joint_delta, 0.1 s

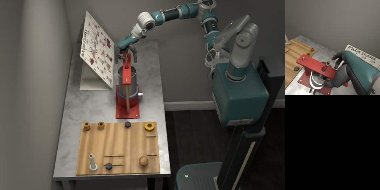R joints 37 99 -33 114 95 -52 30, 467 -362 292, 1 28 -96, 100 -8 -1, 61, tips 15 2 125, 20 95 126, 4 60 111, -10 41 65, -21 39 59. Torso joints 685. Base. Camera 518 886 1428, -7 -66 -75, -99 11 0

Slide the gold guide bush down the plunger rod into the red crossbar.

R500500500500500500500509t500486498i495510498m502483467r500499501l500500499
